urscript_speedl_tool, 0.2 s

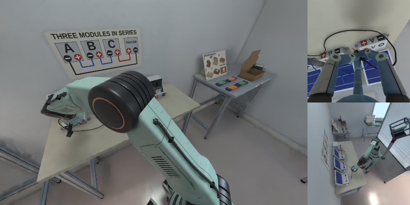R -439 468 403, -31 84 45, -88 -43 18, 1, tips 0 -5 139, 11 2 143, -10 2 143. Base. Camera 1443, 0 63 77, 100 0 0

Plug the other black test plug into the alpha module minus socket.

speedl(in_tool([0.081, 0.239, 0.092, -0.45, 0.20, 0.87]), a=5)
rq_move(224)
set_thumb([0.000, 0.000, 0.000])
set_index([0.000, 0.000, 0.000])
set_middle([0.000, 0.000, 0.000])
set_base([0.000, 0.000, 0.00])
